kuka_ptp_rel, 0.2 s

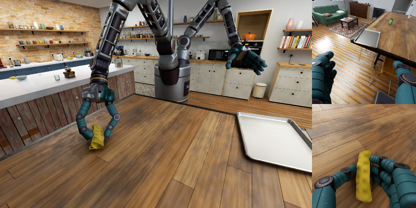R joints 77 26 -27 111 105 41 -67, 80 -959 1122, 40 -52 -76, -58 -78 23, 42, tips 0 -40 231, 37 30 233, 0 31 234, -37 41 236. L joints 17 24 13 133 -94 -32 119, 597 -29 1299, 36 -79 -49, -89 -45 8, 202, tips 0 120 232, 37 -117 234, 0 -117 234, -37 -117 234. Torso joints 312. Camera 589 -1283 1507, -47 78 -42, 86 51 -2

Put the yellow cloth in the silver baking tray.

R: PTP_REL {A1 -0.10, A2 -0.94, A3 -0.23, A4 2.43, A5 1.30, A6 0.35, A7 -2.26}
R: GRIP(27.4)
L: PTP_REL {A1 -0.04, A2 -0.05, A3 0.04, A4 0.08, A5 0.13, A6 0.05, A7 -0.10}
